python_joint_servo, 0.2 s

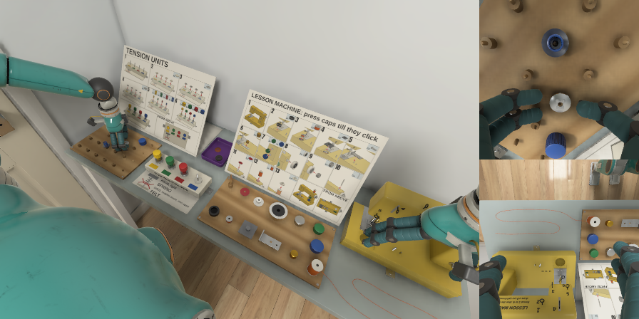R joints -53 103 91 105 -71 102 112, 355 -467 245, 0 0 -100, 0 100 0, 126, tips 0 -75 146, 12 74 147, -12 74 147. L joints 111 91 -114 103 -80 59 66, 459 414 8, 0 0 -100, 80 60 0, 36, tips 0 28 129, 12 -26 131, -12 -26 131. Torso joints 422. Base. Camera 78 -225 656, 61 25 -75, 44 -90 6
right.servo_j([-0.933, 1.806, 1.596, 1.830, -1.236, 1.774, 1.952])
right.gripper.move(0.126)
right.move_thumb(0.000, -0.075, 0.146)
right.move_index(0.012, 0.074, 0.147)
right.move_middle(-0.012, 0.074, 0.147)
left.servo_j([1.941, 1.591, -1.985, 1.796, -1.395, 1.027, 1.155])
left.gripper.move(0.036)
left.move_thumb(0.000, 0.028, 0.129)
left.move_index(0.012, -0.026, 0.131)
left.move_middle(-0.012, -0.026, 0.131)
torso.move(0.422)
base.move(0.000, 0.000, 0.000)

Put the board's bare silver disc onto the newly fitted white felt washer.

left.servo_j([1.934, 1.587, -1.986, 1.795, -1.401, 1.018, 1.160])
left.move_thumb(0.000, 0.027, 0.129)
